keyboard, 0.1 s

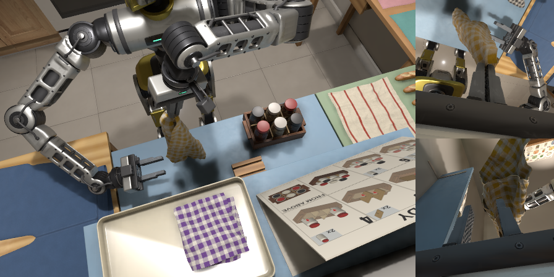R -182 816 254, 96 -16 21, -22 -2 98, 36. L -104 561 309, -24 97 -7, -87 -24 -44, 3. Base. Camera 1849, -4 92 39, 100 4 0

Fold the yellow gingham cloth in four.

R> a1 r4 w2 e2 j2 x1 L> x3
